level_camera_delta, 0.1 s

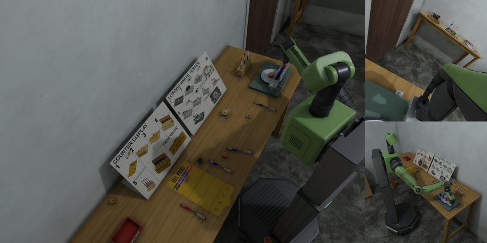R 539 1196 1320, 0 100 0, 64 0 77, 18, tips 16 23 125, 16 66 126, 7 45 69, -10 41 61. Base. Camera 1294, -9 80 59, 99 11 0

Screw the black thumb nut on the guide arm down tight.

R500500500500500500501t490500500i510500500m500500500r500500500 B500500500
